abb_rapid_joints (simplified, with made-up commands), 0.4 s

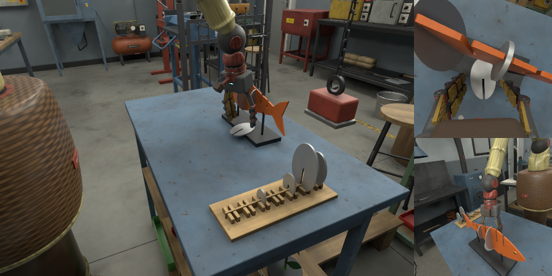R joints -10 41 34 73 12 20 -30, 713 141 65, 20 11 -97, 48 -88 0, 78. Torso joints 387. Base. Camera 375 -613 459, 23 84 -50, 96 -29 -3
MoveAbsJ [-10.0,41.1,33.6,72.9,12.3,20.0,-30.0], v10, fine, tool0;
g_MoveTo 78.4;
Set_torso [387.3];
Set_base [0.0,0.0,0.0];

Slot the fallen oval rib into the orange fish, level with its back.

MoveAbsJ [-10.0,41.6,33.7,72.5,12.6,19.5,-30.5], v20, fine, tool0;
